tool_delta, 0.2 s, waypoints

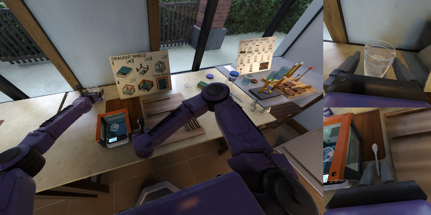R -121 567 311, -24 67 70, 94 0 33, 24. L -484 515 601, -18 31 93, 98 0 18, 94. Base. Head -16 49. Camera 590, 0 75 66, 100 0 0

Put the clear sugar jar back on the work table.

R514500472500500500500 L500499464500500500500 B500500499 E501499
